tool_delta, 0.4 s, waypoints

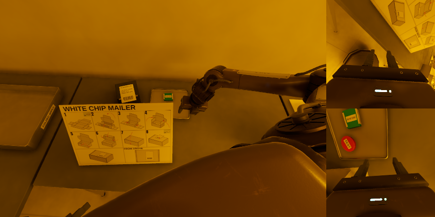R 123 675 427, -16 97 18, 99 16 -3, 70. L -281 660 12, 25 74 62, 72 -57 39, 35. Base. Camera 748, 0 83 55, 100 0 0

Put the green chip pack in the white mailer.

R627403536482494490500 L500499500 B500500500
